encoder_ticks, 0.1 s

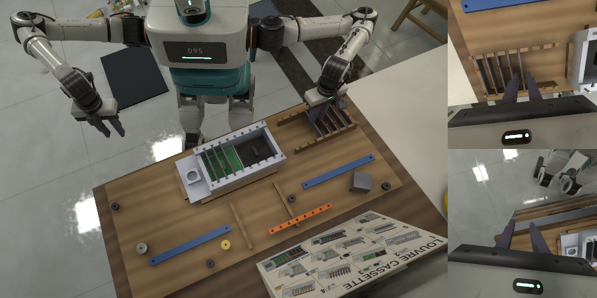R joints 136 56 -121 114 -65 89 -137, 391 -269 151, 0 0 -100, -13 99 0, 40. L joints 99 106 -83 133 100 -103 -123, 249 422 86, 0 -1 -100, 48 -87 1, 21. Torso joints 296. Base. Camera 843 216 1006, -43 -11 -89, -10 99 -7
3597,2688,669,3346,1312,3058,492,40,3177,3255,1103,3566,3180,875,652,21,296,0,0,2048

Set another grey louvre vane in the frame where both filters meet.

3597,2688,669,3346,1312,3058,492,40,3170,3258,1096,3566,3171,886,648,21,296,0,0,2048
